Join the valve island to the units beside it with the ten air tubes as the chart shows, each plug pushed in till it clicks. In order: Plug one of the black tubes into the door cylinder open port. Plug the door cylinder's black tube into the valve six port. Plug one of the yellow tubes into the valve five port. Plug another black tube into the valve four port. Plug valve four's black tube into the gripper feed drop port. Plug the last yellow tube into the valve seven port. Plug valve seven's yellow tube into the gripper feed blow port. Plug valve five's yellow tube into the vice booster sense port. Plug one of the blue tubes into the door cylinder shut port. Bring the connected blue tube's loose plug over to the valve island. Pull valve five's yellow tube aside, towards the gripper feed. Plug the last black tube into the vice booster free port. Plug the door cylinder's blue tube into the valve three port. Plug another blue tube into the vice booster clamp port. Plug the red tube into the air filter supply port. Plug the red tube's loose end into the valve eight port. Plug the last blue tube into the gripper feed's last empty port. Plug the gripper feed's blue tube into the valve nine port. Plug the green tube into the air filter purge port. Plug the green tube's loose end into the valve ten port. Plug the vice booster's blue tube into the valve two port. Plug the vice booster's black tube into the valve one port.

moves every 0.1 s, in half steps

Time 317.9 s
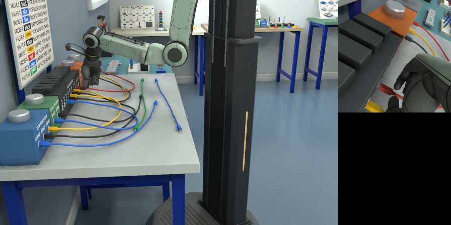C520 R405616635481595477494522597005t522538629i524573631m508552589r487548580e506570607

Ri500495500
Rt500502500i500495500
Rt500502500i500495500
Rt500503500i501495500
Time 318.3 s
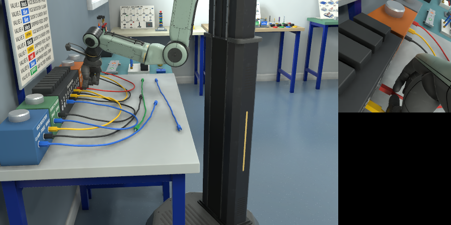C520 R405616635481595477494522597000t522541629i524568631m508552589r487548580e506570607

Rt500504500i501495500
Rt500504500i501495500
Rt500504500i500499500
Rt500503499i500496498
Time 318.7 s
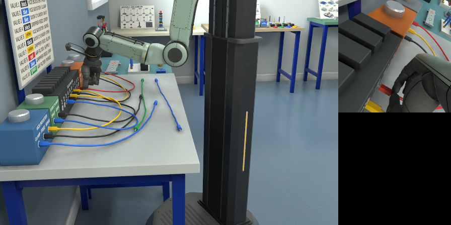C520 R405616636481595477494522597000t522544629i525565632m508552589r487548580e506570607

Rt501504498i501495497m500500498r500500498
R498500499m500500497r500500497
R489498499m500500497
R478494500m500500498r500500498
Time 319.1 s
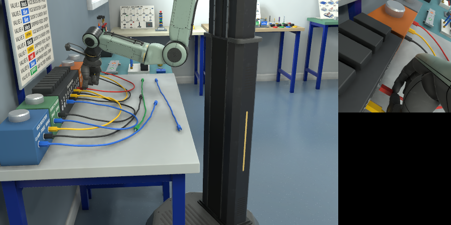C520 R405616636481596477495522597000t522545629i525565631m508553587r487548577e506570607

R469490495500500500500
R462488492
R462488494
R467488499i501494497
